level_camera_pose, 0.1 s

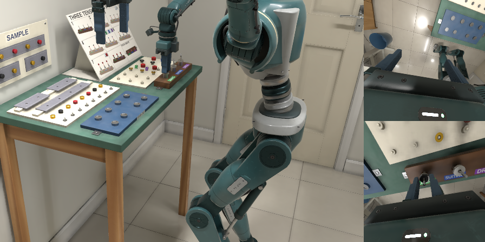R -35 542 1518, 0 100 0, 35 0 94, 26. L -155 261 969, 0 100 0, 32 0 95, 110. Base. Camera 1466, 2 45 89, 100 -5 0
R491636629500600500535500594026 L461565492500600500532500595110 B500500500

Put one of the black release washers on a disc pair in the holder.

R491636629500600500535500594031
